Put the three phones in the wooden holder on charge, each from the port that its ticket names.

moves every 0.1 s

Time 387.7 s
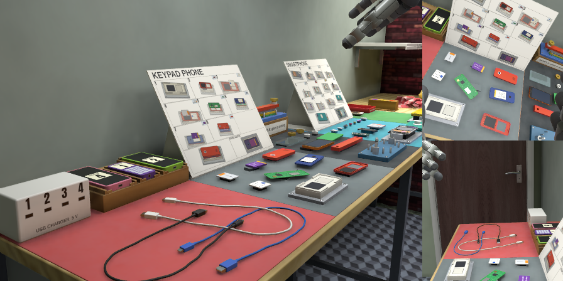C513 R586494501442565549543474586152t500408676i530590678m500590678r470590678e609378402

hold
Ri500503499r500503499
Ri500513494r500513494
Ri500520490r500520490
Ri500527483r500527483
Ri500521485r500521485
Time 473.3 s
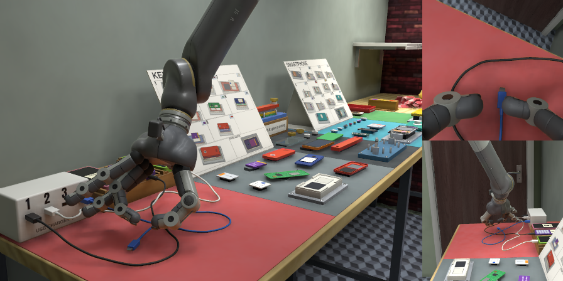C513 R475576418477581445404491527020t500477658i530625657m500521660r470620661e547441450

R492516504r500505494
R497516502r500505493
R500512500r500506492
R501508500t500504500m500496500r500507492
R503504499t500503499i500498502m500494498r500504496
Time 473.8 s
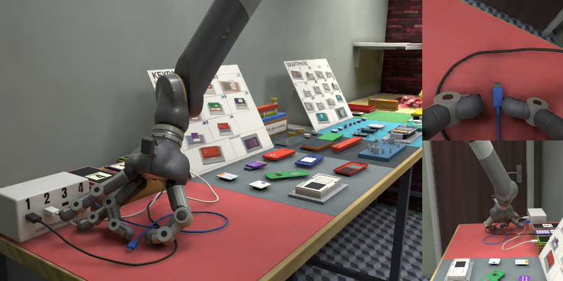C513 R472583419478580445404491525019t500477658i530625657m500520660r470620661e544447451

R506503498t500508496i500494505m500486494r500500499
R508502497500500500500t500513493i500493506m500480489r500496503
R509501497i500493506m500484491r500493506
R509500497t500496503i500505496m500509506r500501499
R507501497r500505496
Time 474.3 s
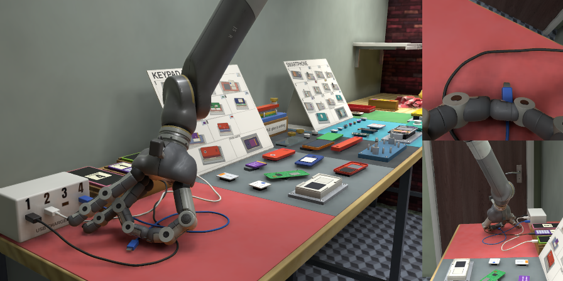C513 R475584418477581445404490525000t500487654i530618662m500506653r470619662e547446452

Rm500510506r500504497
R501500499i500502498r500504496
Rt500499501r500503497
Rm500502502
Rt500497500m500505501r500504496
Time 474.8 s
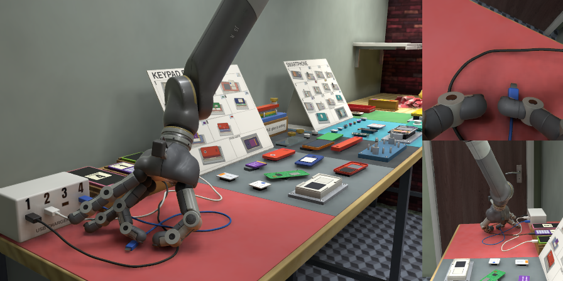C513 R477584417478580445404491525011t500481657i530624657m500516659r470623659e547446452

R499497500500499500500t500496500m500507501r500503497
R497493501500498500500
R492493503500497500500m500502500
R487496505500496500500m500499500
R487499504500497500500
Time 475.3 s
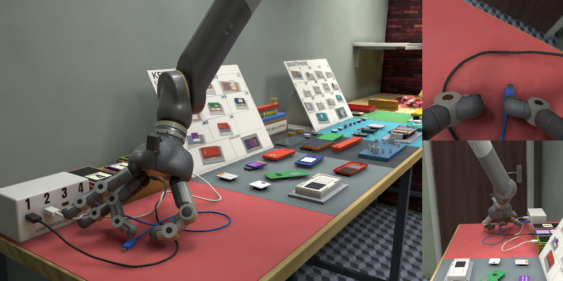C513 R473582419480580444403490521021t500478657i530624657m500522660r470622659e545446450

R491500503500498500500r500504496
R496500501r500505495
Rr500506494
Rr500506493
Rr500507493
Rr500505494
R496501501500501500500r500505494
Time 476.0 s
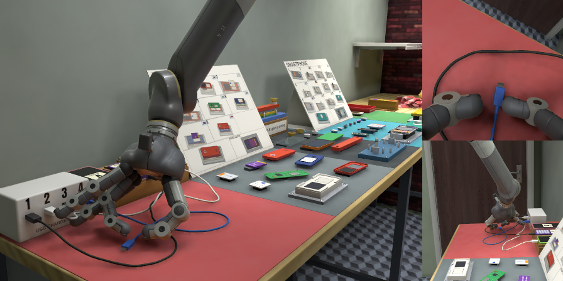C513 R471582419481580444402490519020t500477658i530625657m500521660r470625657e543447450

R492503502500502500500r500504494
R494505502r500505493
R497506501r500505493
R499506501r500506492
R500505500r500507490
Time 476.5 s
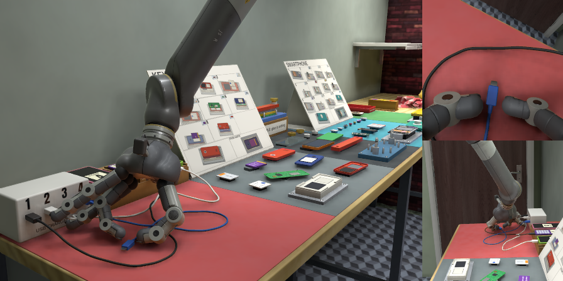C513 R469584420480580444403490521020t500477658i530625657m500521660r470624658e542450449

Rr500508489
Rr500508489
Rr500508489
Rt500500501r500508488
Rt500502501m500496500r500504494
R499500502t500504501m500495500r500498501
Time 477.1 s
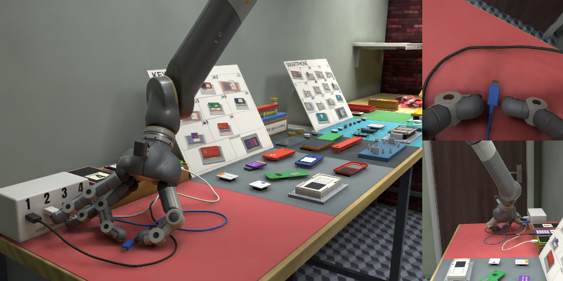C513 R469584420480581444403490521016t500479657i530625657m500519660r470628654e542450449

Rm500495500r500497503
R499501502t500504500m500495500
Rt500504500m500495500r500501499
Rm500495500
Rt500504500m500495500
Rt500502498i500499500m500495497r500501499
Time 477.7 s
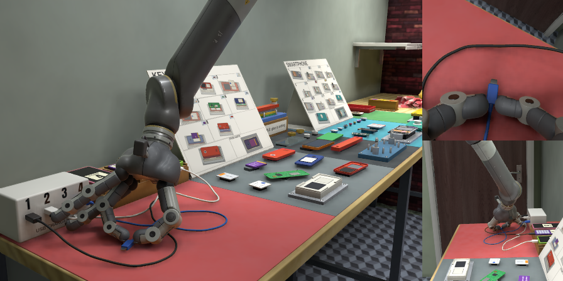C513 R468584420480581445403490521006t500483659i530624657m500513661r470623659e542450449

Rt500504498i500496503m500493496r500499500
Rt500504497i500494505m500492495r500498501
R502497500t500505497i500496504m500491495r500498502
R505493499i500495504m500491495r500499501
R510489498t500506497i500494505m500490495r500499500
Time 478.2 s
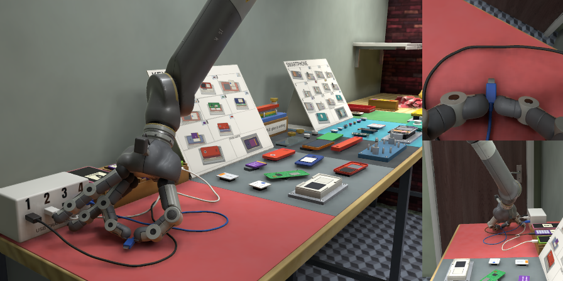C513 R469583420480581445403490521005t500483658i530619662m500512660r470618663e543448450

R515485497i500494505r500499500
R512485498t500507496i500494504m500489494r500499501
R506488498i500495504m500488494r500499500
R501494499t500508496i500494504m500487493r500499501
Ri500493504r500497502
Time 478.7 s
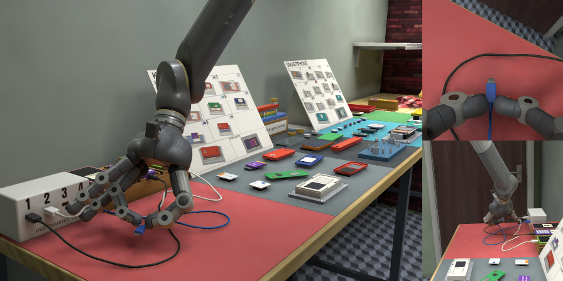C513 R474577419480581444403490521004t500483659i530611668m500511661r470613666e546442450

Rt500509495i500496503r500493505
Ri500495503r500496503
hold
Ri500499500r500501499
R503499500i500499501
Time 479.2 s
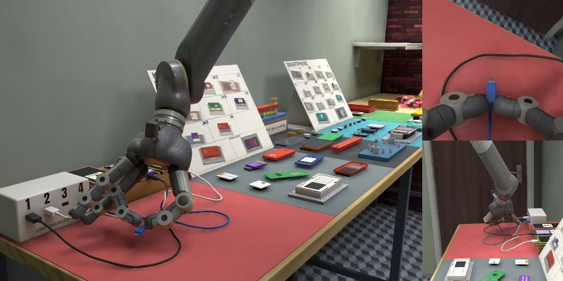C513 R474577419480580444403491521004t500483659i530603673m500511661r470608670e546442450

R507499499i500497501
R511499498i500497501r500497501
R515499497i500499500r500496502
R514499497i500497501r500495503
R511499498i500496502r500494503
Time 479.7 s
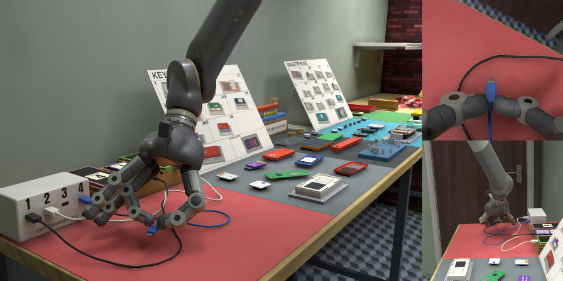C513 R480576418480580444403490521004t500483659i530600674m500511661r470604672e550439452

R505499499
R502500500i500496502
Ri500497501r500497501
hold
Rr500497501
R500497500
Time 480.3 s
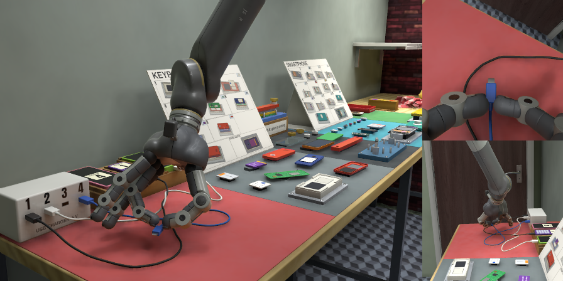C513 R481576418480580444403490521004t500483659i530594677m500511661r470596676e550439452

R500492500
R500483501500504500500
R500475503500510499500
R499478510500519499500
R496487519499527499500m500485491
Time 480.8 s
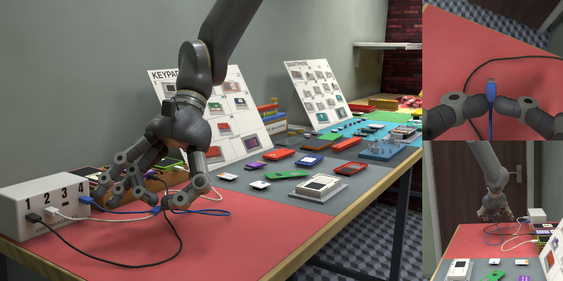C513 R481567420472581448407491536004t500483659i530594676m500511661r470595676e556430451

R495495524499532499500
R494498524499535500500t500511494m500483490
R495499520499535500500t500513492m500481488
R496500519499535499500t500514491m500479486
R496501518499534499500t500516490m500476484
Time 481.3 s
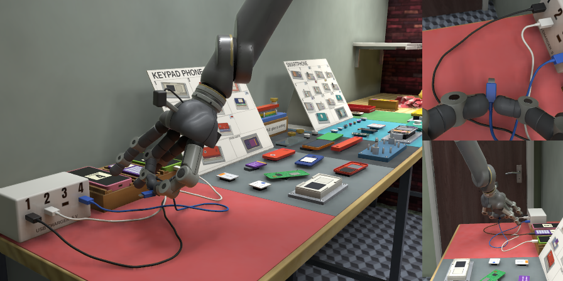C513 R477566433448581473448494585004t500484659i530594676m500511661r470595676e570429458

R496501517500534500500t500517489m500474482e535530525
R495500517500534500500e531534523
R493499518499534501500e522536519
R493500519499535501500e509534513
R492501520500536501500e496530508
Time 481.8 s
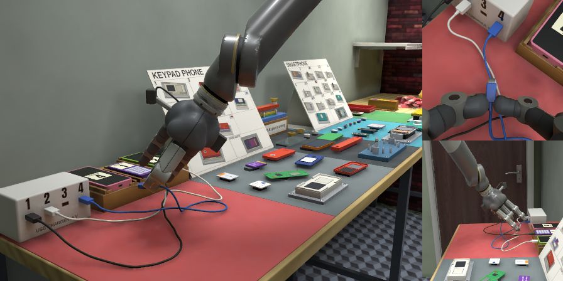C513 R475566444442581509510496599004t500484659i530594676m500511661r470595676e583445468

R490503521500534500500e485524503
R488506523500532500500
R487511522500526501500
R486516516500518501500
R487516512501510500500
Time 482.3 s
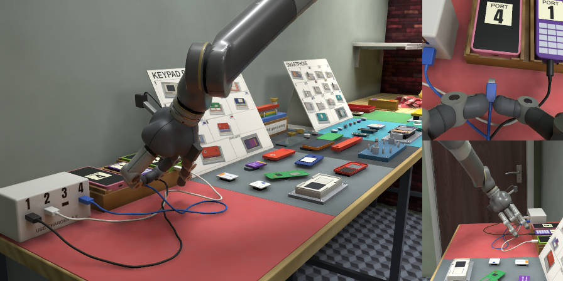C513 R469571456454581535559498581004t500484659i530594676m500511661r470595676e572456468

R489511508e488515498
R493505505t500516489m500476484r500499500e496510500
R497502503500500501500t500514490i500499500m500479486r500499501e499503500
Rt500511493i500497501m500484490r500497502
Rt500509494m500487492r500497501
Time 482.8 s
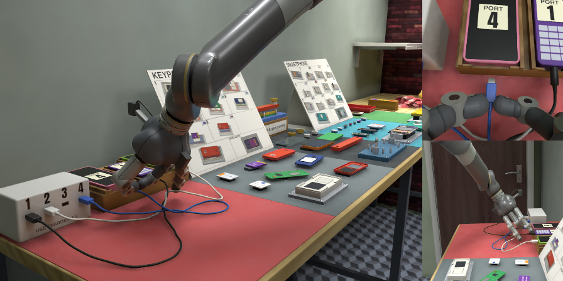C513 R466574459455581538561497579004t500483659i530593677m500511661r470594677e569460467

Ri500500501r500499500
R499499501i500501500r500501499
R496500502
R494500503
R494500504
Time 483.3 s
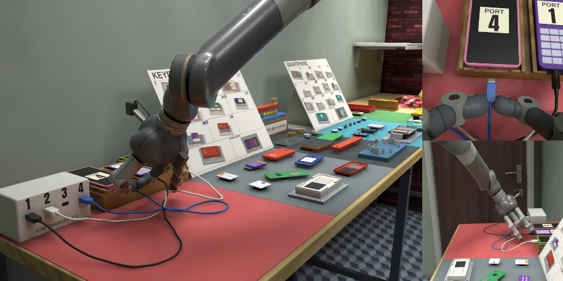C513 R464574459455581538561497579004t500483659i530593677m500511661r470593677e568460467

R495500504501499500500i500501499m500487493r500501500
R496500503
R496500502500500500500
R496499502
R497499502
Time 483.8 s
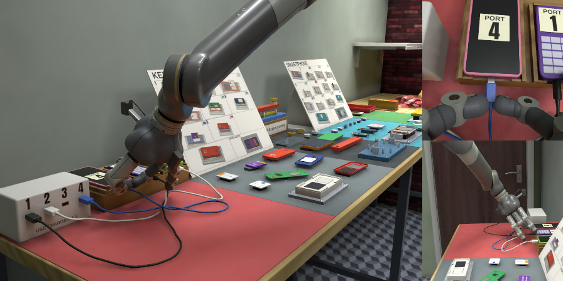C513 R462574461455581538561497579004t500484659i530594676m500511661r470594677e567460466

R498499502
R498500502
Rt500510494i500501500m500485491
Rt500509495m500486492
Rt500511494m500484490
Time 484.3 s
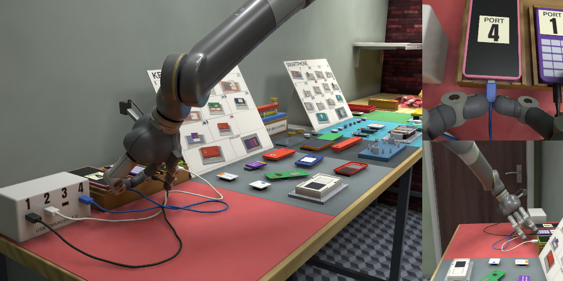C513 R461574462455581538561497579004t500484659i530595676m500511661r470594677e566460466

Rt500512493m500481488
Rt500515491m500478485
R499500502t500516490m500476484e502502501
R498500502t500517489m500474482e501504501
R497500501m500473481
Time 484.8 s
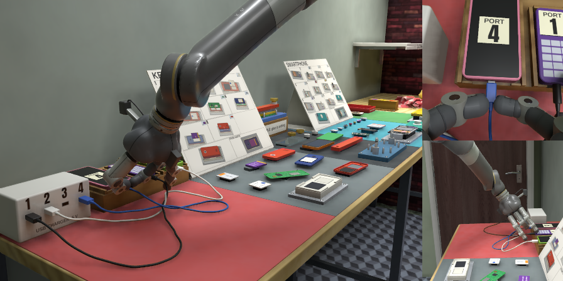C513 R461574462455581538561497579004t500484659i530595676m500511661r470594677e567461466

R497500501
R498500502t500518488
R498500503
R497500503
hold
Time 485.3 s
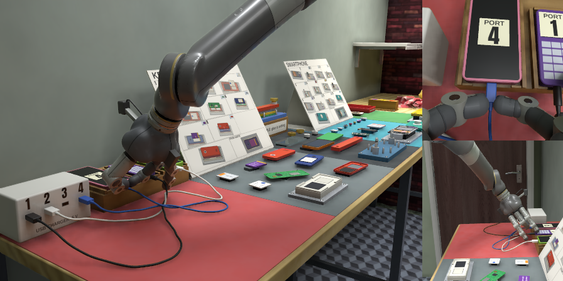C513 R460574462455581538561497579004t500484659i530595676m500511661r470594677e566461466

hold
R499500501m500474482r500501500
R500500500t500513491i500507496m500480487r500508496
Rt500504496i500517491m500494495r500518490
Rt500498499i500522487m500504499r500523486
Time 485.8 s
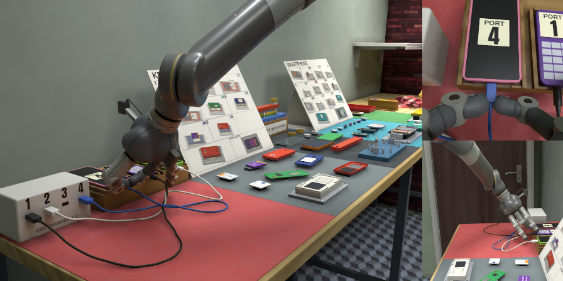C513 R460574462455581538561497579004t500483659i530607670m500511661r470607670e566460466

R500499500t500497499i500519487m500506499r500520486
R500498500t500497499i500514489m500507499r500513490
R501493500m500504500r500505495
R502486499t500497500m500503500r500505496
R504476497t500490501m500509501r500505496e506481499
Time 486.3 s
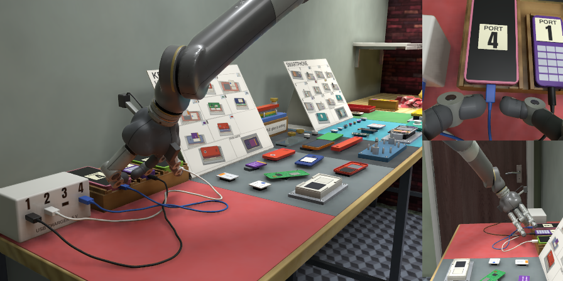C513 R461569462455581538561497579015t500480658i530624658m500519660r470621660e567458466

R508468493e511473499
R517464487t500493500r500502498e514468498
R525464482e517466497
R528467478e519467496
R530470477e519468494
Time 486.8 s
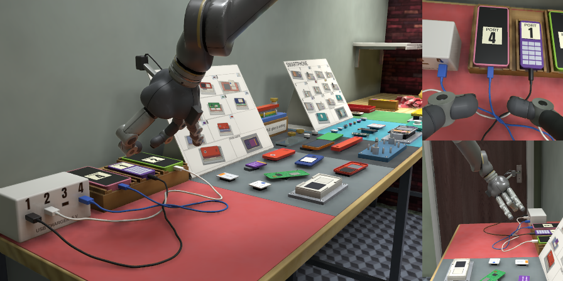C513 R472550453454580538561497579031t500472658i530624657m500526661r470624657e575441465

R529474478e517470493
R526477480e515473493
R522481483e513478493
R518485487e511483494
R512490490
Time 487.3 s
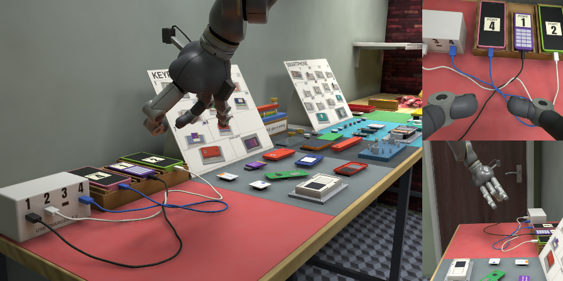C513 R485539443454580538561497579031t500471658i530624657m500526661r470624657e584428461

R508494494
hold
R501499499
hold
hold
R498504505t500506500m500495499
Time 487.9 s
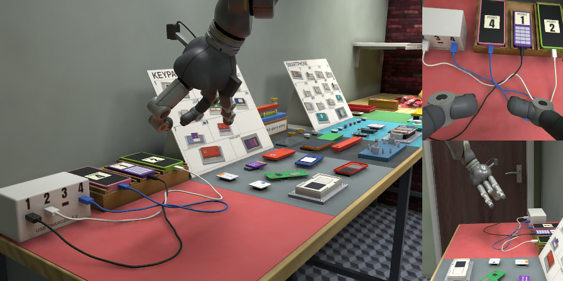C513 R486538442455581538561497579031t500471658i530624657m500526661r470624657e585425460

R496508511t500507500m500494499
R493515519501500498500e496514506
R491521526502500496500m500496500e492518507
R488526531504500494500t500502500m500497500e483519505
R487529535506501492500t500499499m500497499e474518501
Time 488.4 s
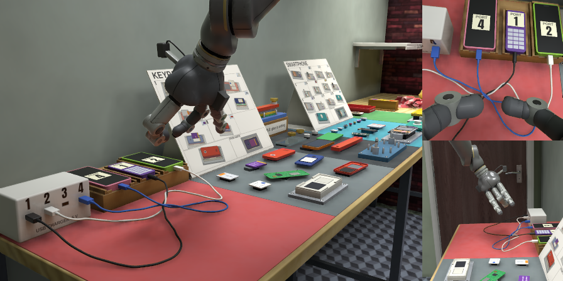C513 R482548454459582540560491579018t500478658i530624657m500520660r470624657e581433463

R486530535506501490500t500504497i500495505m500490495r500495504e470519499
R486529535506501489500t500500499i500500499m500498499r500499500e470521498
R487527533506501491500t500504499i500496503m500495498r500496503e474521498
R489525530505500494500t500500502i500503497m500505503r500503497e480521499
R492520524503500496500e488519501
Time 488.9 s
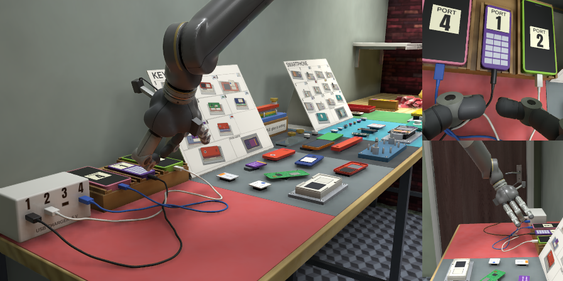C513 R475563473474583549558473577010t500480657i530622659m500514658r470621659e567444463

R494516519
R495512512r500502499
R497509507501500500500
R499504503
hold
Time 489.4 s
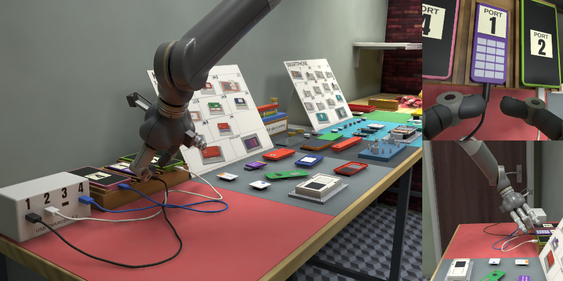C513 R473570479476583551558470576015t500480658i530624657m500518660r470625656e564450463

hold
hold
R500494500
R501486499t500496500m500504500
R505475497t500492500m500508500e510481499
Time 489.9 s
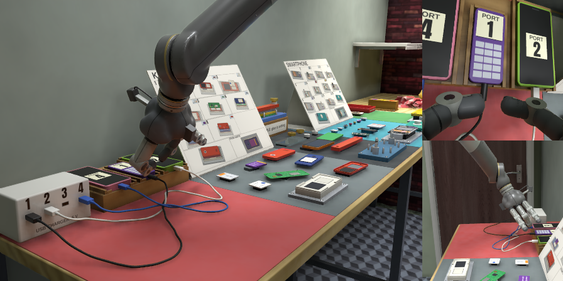C513 R474565479475583551558470576019t500478658i530624657m500520660r470625657e565447463

R509468494e514474498
R517465487e516468495
R524465482e520463493
R529467478e521463491
R531469477e522464489
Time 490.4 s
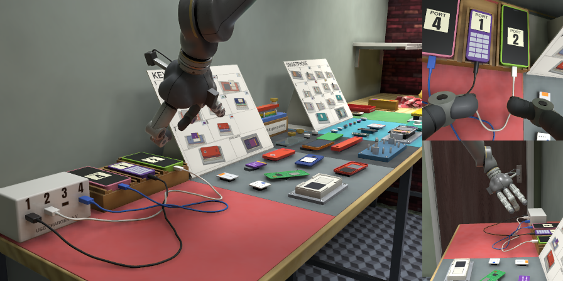C513 R484548471475582551558471576031t500472658i530624657m500526660r470625657e575430460

R529473478e520467488
R527477480e518471487
R522481484e515476488
R518485487e512481490
R512490491
